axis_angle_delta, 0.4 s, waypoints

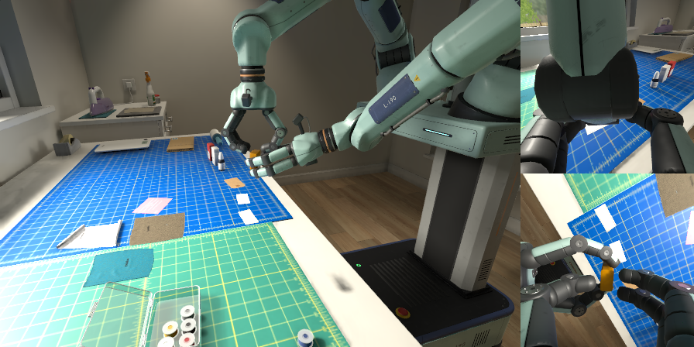R 680 41 133, 0 0 -100, 87 -50 0, 32, tips 0 -28 158, 15 26 160, -15 26 160. L 675 42 101, 81 -47 -36, -50 -87 0, 31, tips 0 26 176, 15 -27 178, -15 -27 178. Camera 858 729 344, -25 -90 -36, -96 28 -2

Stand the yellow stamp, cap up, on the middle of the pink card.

right position: -0.8 -3.1 8.3; gripper: 3.0; thumb: 0.0 0.0 0.1; index: 0.0 0.0 0.1; middle: 0.0 0.0 0.1
left position: 2.4 -0.3 -0.8; gripper: 1.7; thumb: 0.0 -2.9 -1.3; index: 0.0 2.4 -0.9; middle: 0.0 2.4 -0.9
